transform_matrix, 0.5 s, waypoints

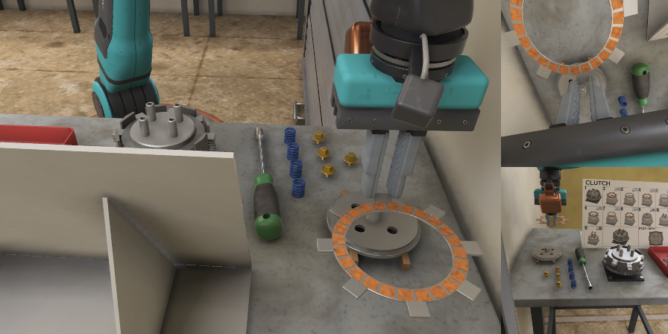R 737 420 119, 0 0 -100, -5 -100 0, 13. Camera 1064 285 391, -79 2 -61, 3 100 0
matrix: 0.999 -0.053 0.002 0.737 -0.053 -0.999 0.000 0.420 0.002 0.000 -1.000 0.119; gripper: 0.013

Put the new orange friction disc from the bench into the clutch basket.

matrix: 0.997 -0.077 0.000 0.577 -0.077 -0.997 -0.002 0.273 0.000 0.002 -1.000 0.127; gripper: 0.000
